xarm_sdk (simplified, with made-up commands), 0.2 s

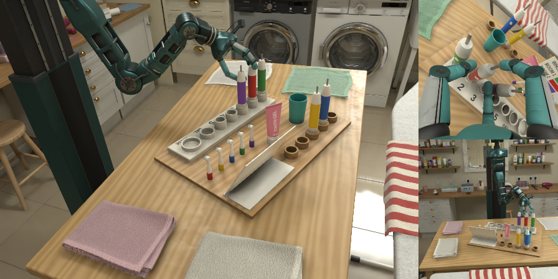R 575 152 164, 77 -10 -63, -7 -99 8, 46, tips 0 -32 153, 27 16 152, -27 15 152. Base. Camera 840 -862 635, -32 75 -58, 94 34 -8
arm.set_servo_cartesian([575.2, 152.5, 164.1, 173.0, -50.6, 1.5])
arm.set_gripper_position(265)
arm.move_thumb(0.0, -32.0, 152.5)
arm.move_index(27.0, 15.6, 152.3)
arm.move_middle(-26.8, 15.5, 152.5)
base.move(0.0, 0.0, 0.0)

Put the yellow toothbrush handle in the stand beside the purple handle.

arm.set_servo_cartesian([577.2, 151.6, 195.1, 175.7, -51.2, -1.0])
arm.set_gripper_position(313)
arm.move_thumb(0.0, -35.4, 152.5)
arm.move_index(30.7, 17.7, 152.3)
arm.move_middle(-31.1, 18.3, 152.0)
base.move(-0.2, 0.0, 0.0)
